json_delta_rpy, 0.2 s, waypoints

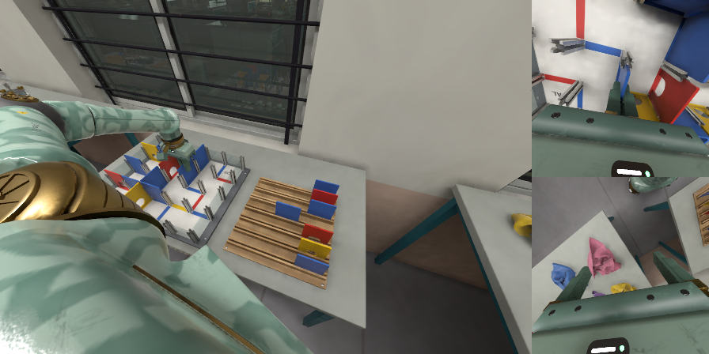R 403 -413 460, 0 0 -100, 0 100 0, 110. L 317 632 76, 0 0 -100, -35 94 0, 3. Base. Head 41 48. Camera 131 51 592, 51 44 -74, 65 -76 0

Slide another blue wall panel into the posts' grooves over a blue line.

{"right": {"position": {"x": -0.1, "y": 0.3, "z": 0.3}}, "left": {"position": {"x": -1.0, "y": 0.2, "z": -1.2}, "grip": 0.23}}
